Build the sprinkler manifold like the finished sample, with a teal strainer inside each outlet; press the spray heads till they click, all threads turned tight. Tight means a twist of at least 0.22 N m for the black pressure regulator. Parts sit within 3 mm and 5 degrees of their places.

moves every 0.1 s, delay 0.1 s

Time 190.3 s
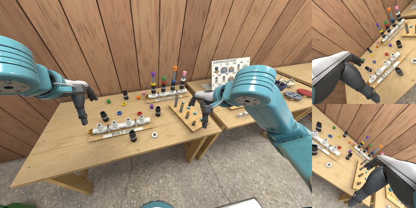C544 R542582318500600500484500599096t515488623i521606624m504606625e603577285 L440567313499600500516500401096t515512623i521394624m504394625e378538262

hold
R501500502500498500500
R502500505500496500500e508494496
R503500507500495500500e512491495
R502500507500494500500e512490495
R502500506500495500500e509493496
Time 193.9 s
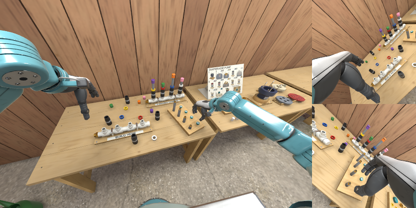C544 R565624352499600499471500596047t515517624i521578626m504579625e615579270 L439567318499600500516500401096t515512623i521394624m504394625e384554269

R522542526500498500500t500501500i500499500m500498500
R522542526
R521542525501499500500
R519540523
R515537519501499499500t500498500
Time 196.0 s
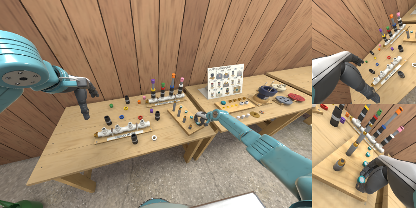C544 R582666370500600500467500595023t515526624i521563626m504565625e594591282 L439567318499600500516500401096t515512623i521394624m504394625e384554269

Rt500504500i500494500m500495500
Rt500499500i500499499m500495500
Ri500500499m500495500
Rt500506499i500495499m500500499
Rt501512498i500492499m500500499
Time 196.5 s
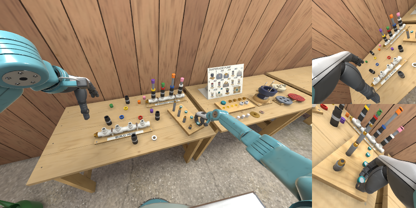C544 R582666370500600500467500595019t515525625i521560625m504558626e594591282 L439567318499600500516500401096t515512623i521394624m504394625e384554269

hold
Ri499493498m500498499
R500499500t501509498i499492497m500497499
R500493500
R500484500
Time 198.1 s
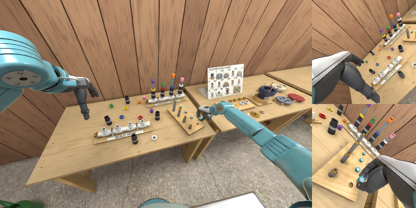C544 R582652370500600500467500595016t515528624i521559626m504560625e602587279 L439567318499600500516500401096t515512623i521394624m504394625e384554269

R499501502499500500500 B534504509
B546506512
B554507514
B558507515
B558507515
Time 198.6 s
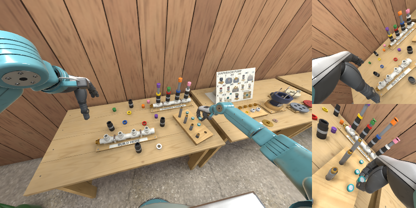C544 R582652370500600500467500595016t515528624i521559626m504560625e602587280 L439567318499600500516500401096t515512623i521394624m504394625e384554269

B554507514
B547506512
B537504509
B525503506
B511502503
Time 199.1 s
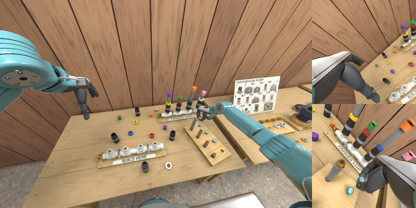C544 R582652370500600499467501595016t515528624i521559626m504560625e602587279 L440567318499600499516500401096t515512623i521394624m504394625e384554268

hold
hold
hold
hold
hold
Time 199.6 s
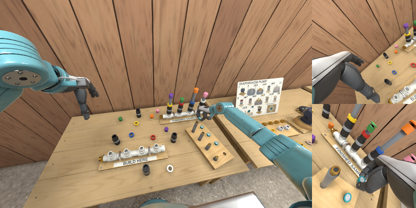C544 R582652371500600500467500595016t515528624i521559626m504560625e601587280 L439567318499600500516500401096t515512623i521394624m504394625e384554269

hold
hold
hold
R499493500
R497484499500499500500
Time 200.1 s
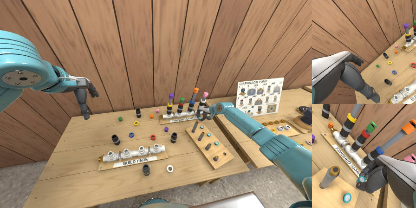C544 R582652370500600500467500595016t515528624i521559626m504560625e602587280 L439567318499600500516500401096t515512623i521394624m504394625e384554269

R490473495
R479466490500498500500
R466469484500497500500
R456477479500497500500
R451487477499497500500
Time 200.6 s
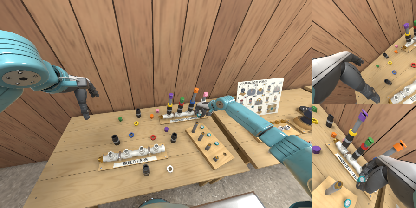C544 R573638367500600500465500593016t515528624i521559626m504560625e606584277 L439567318499600500516500401096t515512623i521394624m504394625e384554269

R449494476499496501500
R448500476500495501500
R447503475500495500500
R448503476500496500500
R448503476500496500500
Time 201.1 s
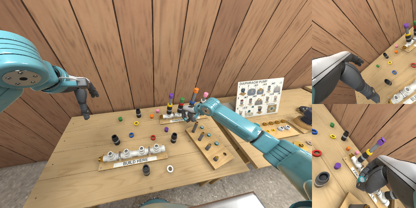C544 R545635354500600500458500591016t515528624i521559626m504560625e602589276 L439567318499600500516500401096t515512623i521394624m504394625e384554269

R448503476499495500500
R448503476499495500500i500490496
R448502476500495501500
R448503476500495501500
R448503476500495500500
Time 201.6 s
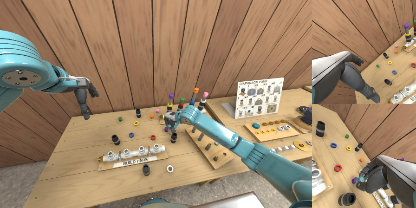C544 R517637341500600500450500587016t515528624i522558625m504560625e588598278 L439567318499600500516500401096t515512623i521394624m504394625e384554269

R448503476500495500500
R448503476500495500500e465508504
R449503476500496500500
R449503476500496500500
R448503476500496500500
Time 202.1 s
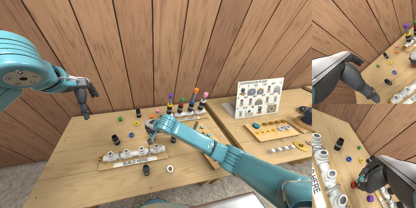C544 R489638329500600500443500582016t515528624i522558625m504560625e569604280 L439567318499600500516500401096t515512623i521394624m504394625e384554269

R448503476500496500500
R449503476500497500500t503512497
R453505477500497500500
R459508480e469495499
R473512488501499501500e483493505
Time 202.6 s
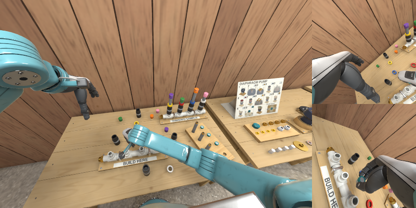C544 R462640317501600499438501578016t515528624i522558625m504559625e546605278 L439567318499600500516500401096t515512623i521394624m504394625e384554269

R488513495501499501500e495496503
R497509499
hold
R500500500
hold
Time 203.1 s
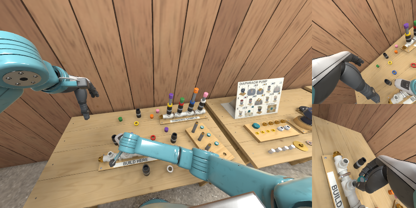C544 R454645313500600500437500578016t516528624i522558625m504559625e541603279 L439567318499600500516500401096t515512623i521394624m504394625e384554269

hold
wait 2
R500505499
R501511498499500500500
R501512498
R500511499
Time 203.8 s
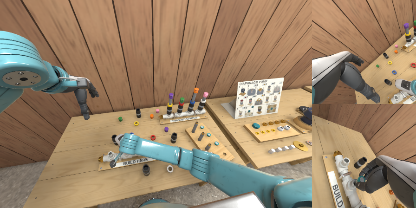C544 R455647313500600500437500578016t516528624i522558625m504559625e542604278 L439567318499600500516500401096t515512623i521394624m504394625e384554269

R500510500
R500509500
R500508500e501500502
R500506500e501498504
Re501498503
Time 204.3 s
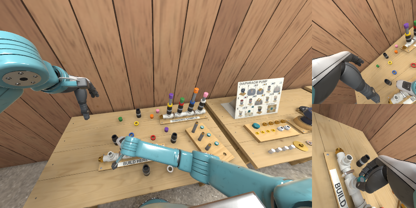C544 R455652313500600500437500578016t516528624i522558625m504559625e542605277 L439567318499600500516500401096t515512623i521394624m504394625e384554269

hold
hold
R500501500500501500500t501509498i499492498m500499500
R500501500500502500500t500503500i499497500
R500501499500502500500t500499500i500501500m500501500
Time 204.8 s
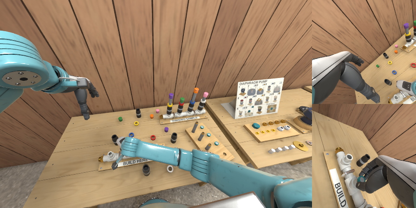C544 R455653313500600500438500578016t515528624i522559626m504559625e542604278 L439567318499600500516500401096t515512623i521394624m504394625e384554269

R500500499500502500500t500499500m500501500e500497505
R500494500t500498500i500502500m500502500e501493511
R502487501500501500500t500498500i500502500m500503500e503494511
R512480505t500495500i500507500m500508500
R524478509t500491499i500513499m500513500
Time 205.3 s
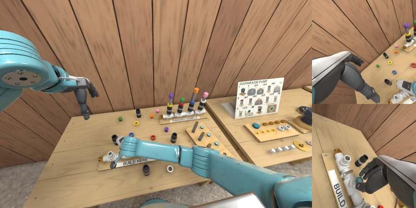C544 R456649313500600500440500580022t515525625i522562626m504562625e543602281 L439567318499600500516500401096t515512623i521394624m504394625e384554269

R537482515i500513499m500512500
R547488519t500496500i499509500m500508500
R553492520
R553493520
R553493520500499499500
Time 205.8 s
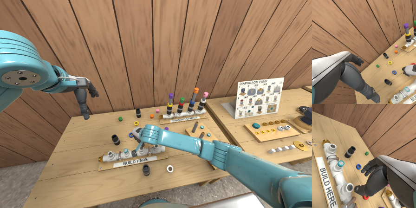C544 R478642322500600500440500580044t515517624i521576626m504576625e562601285 L439567318499600500516500401096t515512623i521394624m504394625e384554269

R553493521
R553493521
R553493520499500500500
R553493520
R553493521500499500500
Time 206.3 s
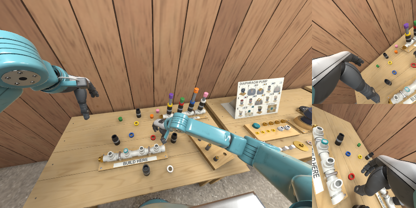C544 R507638332500600500439500579044t515517625i521576626m504576625e587594284 L439567318499600500516500401096t515512623i521394624m504394625e384554269

R553493521
R553493521
R553493520
R553493520
R553494521
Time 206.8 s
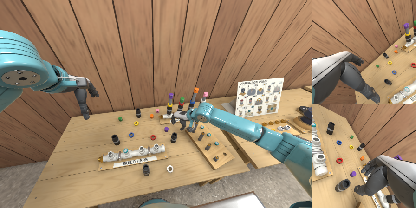C544 R536634343500600500438500579044t515517625i521576626m504576625e606582279 L439567318499600500516500401096t515512623i521394624m504394625e384554269

R553496521500499500500
R553500521
R553503520
R552509520
R550516519
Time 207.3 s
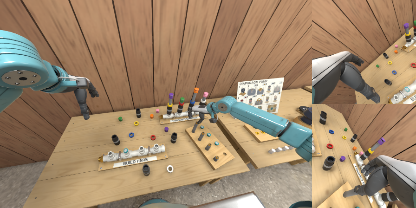C544 R565633353500600500437500578044t515517625i521576626m504576625e616573275 L439567318499600500516500401096t515512623i521394624m504394625e384554269

R546526517
R540535515
R528542511500499499500
R517543507
R508535503
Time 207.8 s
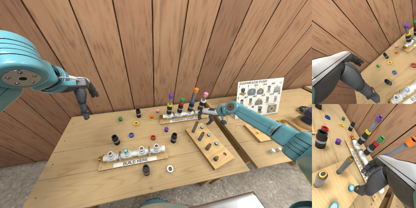C544 R585650361499600499437500578044t515517625i521576626m504576625e611578277 L439567318499600500516500401096t515512623i521394624m504394625e384554269

R503523501
R501511499
hold
hold
hold
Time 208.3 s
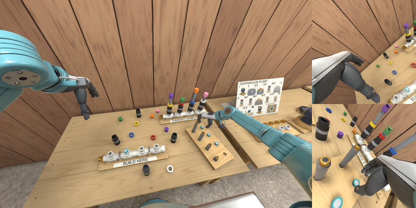C544 R586659361500600500437500578044t515517625i521576626m504576625e606583279 L439567318499600500516500401096t515512623i521394624m504394625e384554269

hold
R500505500t500506500i500494500m500495500
R501509500
R501514500t500506500i500494500m500495500
R501516500t500505500i500494500m500495500
R501514500t500504500i500494500m500495500
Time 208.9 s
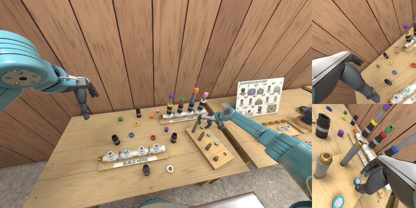C544 R587662361500600500437501578033t515522625i521570626m504571625e603585280 L439567318499600500516500401096t515512623i521394624m504394625e384554269

R501510500t500504500i500494500m500495500
R500505500t500505500i500494500m500495500
Rt500505500i500494500m500495500
Rt500501500m500495500
Ri500499499m500495500
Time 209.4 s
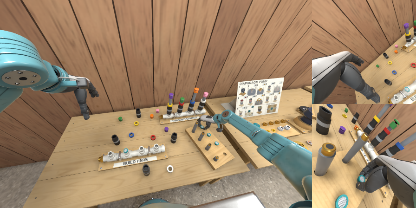C544 R587667361500600500437500578020t515528625i521562626m504564625e600587281 L439567318499600500516500401096t515512623i521394624m504394625e384554269

Rt500500499m500495500
Rm500495500
Rt500504500i500498500m500500499
Rt501509498i500495499m500500499
Rt501511498i500494499m500499499
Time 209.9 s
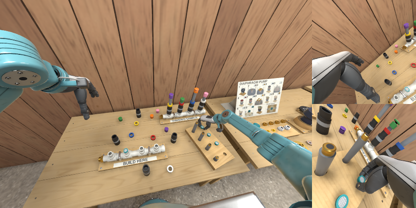C544 R587667361500600500437501578019t515526625i521562625m504558626e600587281 L439567318499600500516500401096t515512623i521394624m504394625e384554269

Rt500509498
R500499500i499494498m501497499
R500493500
R500484500e513490496
R499472500501499501500e520483494
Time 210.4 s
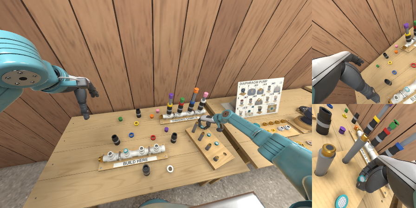C544 R587665361500600500437501578017t515529625i521561626m504560625e601586280 L439567318499600500516500401096t515512623i521394624m504394625e384554269

R497462499501498501500
R493454497500497500500
R487449495499497500500t501509498i500494498
R479450492499497501500t501510498i500493498m500496499
R471455489500496501500t501511497i500492498m500496498
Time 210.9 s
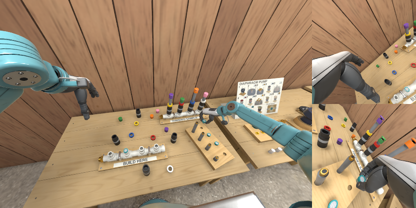C544 R584645360500600500434500575017t515529625i521561625m505560625e613575276 L439567318499600500516500401096t515512623i521394624m504394625e384554269

R463461487500496500500
R457468485500496500500
R453476483500495501500
R451482483499495501500
R448488482499495500500
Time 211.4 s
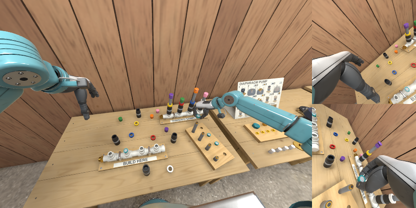C544 R564625353500600501429500570016t515529624i522561626m504559625e617569275 L439567318499600500516500401096t515512623i521394624m504394625e384554269

R447492482500495500500
R447497481500495501500
R447500481500494501500e481512515
R447502482500494501500
R447504482500494500500
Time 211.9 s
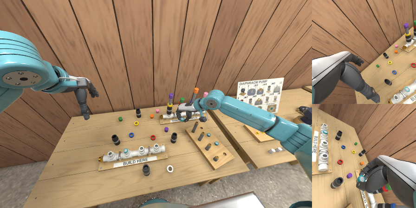C544 R536622343500600500422500563016t515529624i522561626m504559625e609574282 L439567318499600500516500401096t515512623i521394624m504394625e384554269

R447507482500494500500
R448509481500494500500
R448510482500495500500
R448510482500495500500
R448510481500495500500
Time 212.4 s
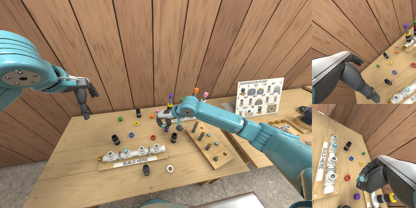C544 R507626334500600500416500555016t515529624i522561626m504559625e593583290 L439567318499600500516500401096t515512623i521394624m504394625e384554269

R449510481500495500500t502511497i499492497
R448510482500495501500
R448511482500495501500
R448511482501495500500
R448510482501495500500e455504501
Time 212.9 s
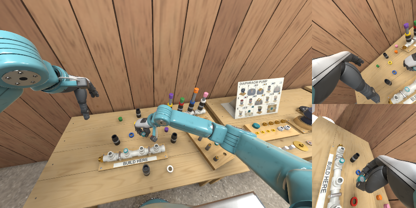C544 R479631324500600500411500547016t516529624i521560625m504559625e570591294 L439567318499600500516500401096t515512623i521394624m504394625e384554269

R448510482500495501500e455502499
R449510482500496501500e454501496
R449510481500497500500
R449510481500497500500e453494494
R452513482500497501500e456485498
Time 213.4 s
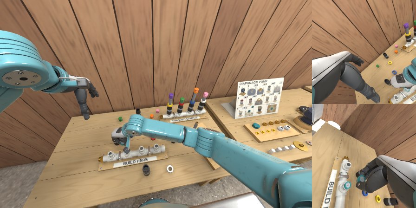C544 R451637315500600500408500539016t516529624i521560625m504559625e545592293 L439567318499600500516500401096t515512623i521394624m504394625e384554269

R459515486501497501500e461480500
R474515492e474485499
R489514497e487495498
R498508500
R500503500
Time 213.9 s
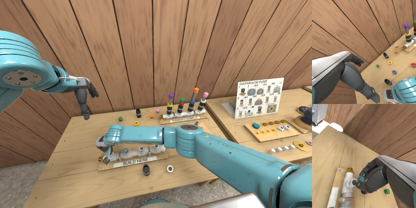C544 R433644309500600501407500536016t516529624i521560625m504559625e527585292 L439567318499600500516500401096t515512623i521394624m504394625e384554269

hold
hold
hold
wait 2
R500506500
R499511500499500499500
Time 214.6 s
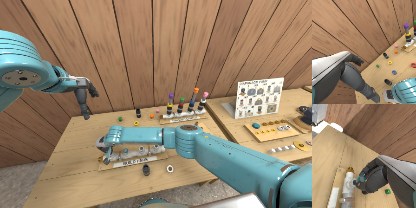C544 R433645309499600501407499536016t516529624i521560625m504559625e527585291 L439567318499600500516500401096t515512623i521394624m504394625e384554269

R499512500
R500510500
R501510500
R500510500
R500508500
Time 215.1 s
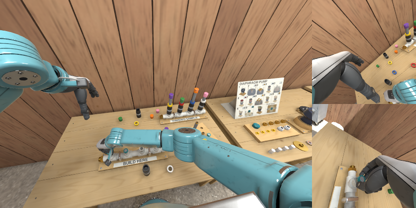C544 R433651309500600500407500536016t516529624i521561625m504559625e526587289 L439567318499600500516500401096t515512623i521394624m504394625e384554269

R500506500t500511497m500497499
hold
Rm500499500
R501503500
hold
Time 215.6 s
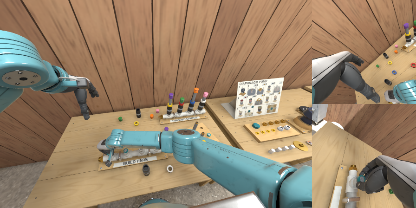C544 R433653309500600500407500536016t516528624i521560625m504558624e525587288 L439567318499600500516500401096t515512623i521394624m504394625e384554269

hold
R501503500500501500500t500506499i500496499
R501503500500502500500t501500500i500499500m500499500
R501503500499502499500t500499500i500501500m500501500
R501502500499502499500t500499500i500502500m500502500
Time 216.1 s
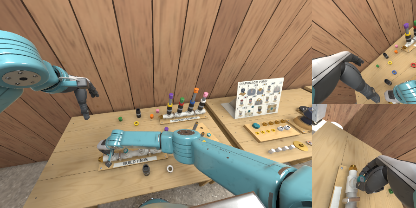C544 R433653309499600500407499537017t516527625i522561625m504558624e525588288 L439567318499600500516500401096t515512623i521394624m504394625e384554269

R501496500500502499500t500499500i500503500m500503501
R503489500t500498500i500503500m500504501
R510481502500503500500t499493500i500510500m500512501
R521479506500506500500t499490500i500513500m500515501
R536484510500510500500t500494500e538500518
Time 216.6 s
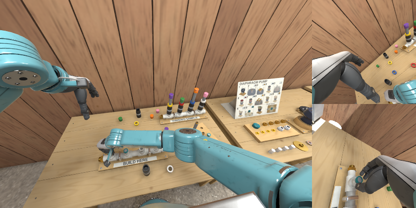C544 R435649309500600500408500540026t516524625i522566625m504564624e528587290 L439567318499600500516500401096t515512623i521394624m504394625e384554269

R548491512500513500500e547502517
R554496513500516500500e550505510
R555497513499517500500m500501500
R555497513499518500500
R555498513500520499500
